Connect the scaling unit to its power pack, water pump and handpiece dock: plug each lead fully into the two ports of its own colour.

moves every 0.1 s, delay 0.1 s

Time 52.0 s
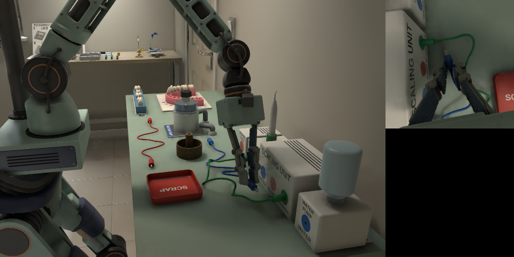C521 R531593428514592463408498461015e460472475

R498502507504481502500
R498501507504481501500
R498501507503482501500
R499501507503481500500
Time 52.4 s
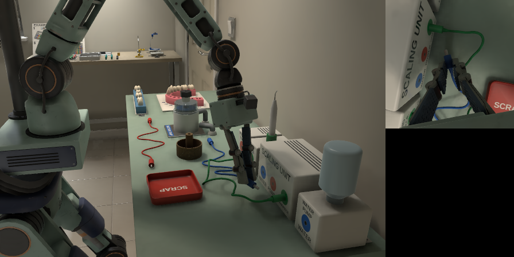C521 R531594431522594473423499436015e456468468

R499502507503481499500
R498501506502481499500
R498501507502481499500
R498502508502480498500
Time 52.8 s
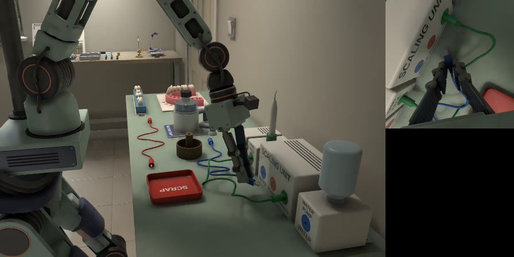C521 R530594434529594482444501417015e452465460

R499501507501480497500
R498501507501481497500
R498501507501481497500
R499501507500481496500
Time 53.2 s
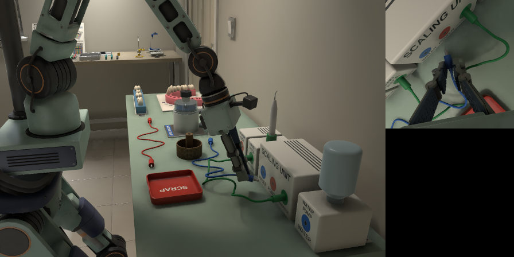C521 R529595437537593493471504404015e447464451

R499501507500481495500
R499501507499481495500
R498501507499481495500
R498501507499484495500
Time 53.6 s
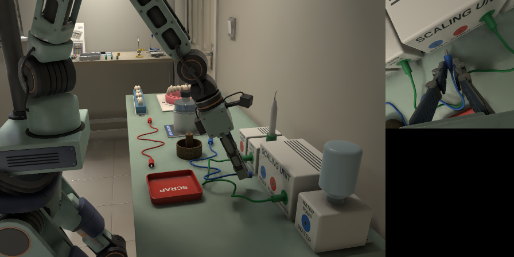C521 R529595439544590502500503400015e443465441

R499500505499487495500
R499501504500490496500
R500500502500494497500
R500500501500497499500
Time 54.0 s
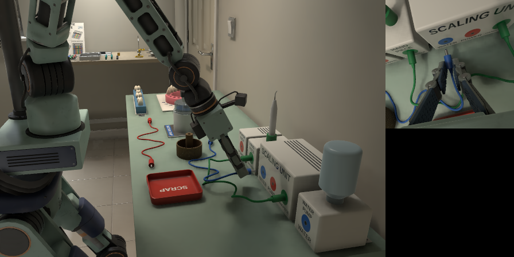C521 R528595441549587509518501402015e439467431

hold
hold
hold
R503501498
R506503496499501500500
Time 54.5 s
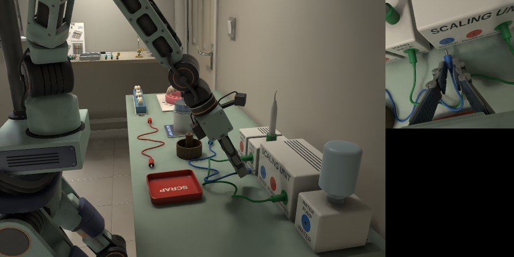C521 R528595442549587510519501402015e439467429

R508503497
R507501500499500500500
R506500500
R507500501
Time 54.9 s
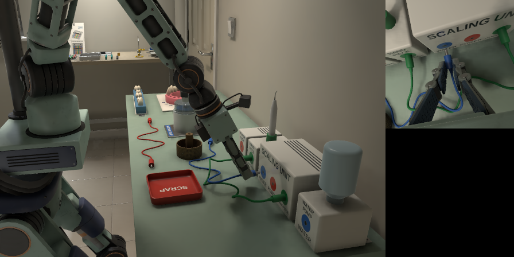C521 R531596441549587509519500402015e442468430

R508500501
R508500501
R508499501
R510498501500500499500
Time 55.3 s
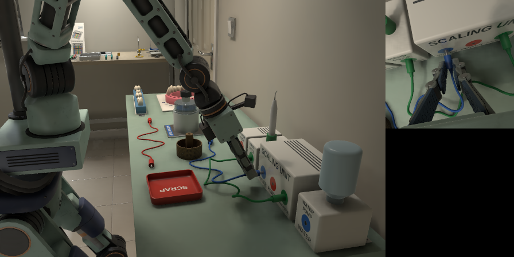C521 R534596441548587509519499402015e444469431

R513498501500500497500
R514498501
R515497501500501496500
R518497502
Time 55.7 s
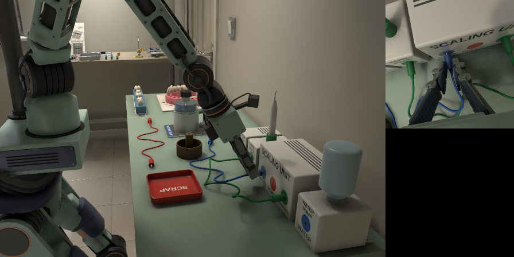C521 R535596442548587509519500402015e445470431

R519497501
R519497501500500495500
hold
R516497501
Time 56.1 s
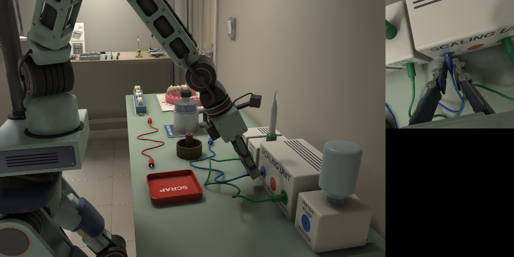C521 R536596442547588509519500402015e446470431

R512497500500501496500
R507497499
R503498499500500497500
R500498498500500499500
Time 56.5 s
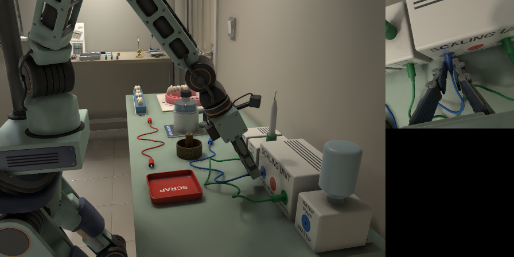C521 R536596442548587509519500402015e445470431

hold
R500498499499501499500
hold
hold
